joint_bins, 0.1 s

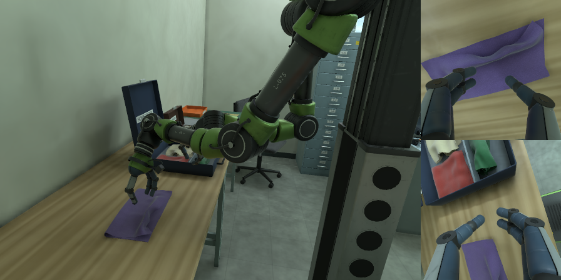R joints -26 -13 112 -51 -68 -141, 451 -200 947, 16 -41 -90, -95 20 -26, 20, tips 0 -19 145, 12 18 146, -12 18 147. L joints -29 22 68 -40 -96 -83, 561 39 893, 0 1 -100, 34 94 1, 50, tips 0 34 146, 12 -33 147, -12 -34 147. Torso joints 745. Base. Camera 219 775 1356, 15 -94 -31, -98 -17 5

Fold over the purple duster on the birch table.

128 128 128 128 128 128 42 128 128 128 128 128 128 128 128 128 128 125 132 128 134 119 84 128 134 128 128 122 128 128 122 128 128 128 128 128
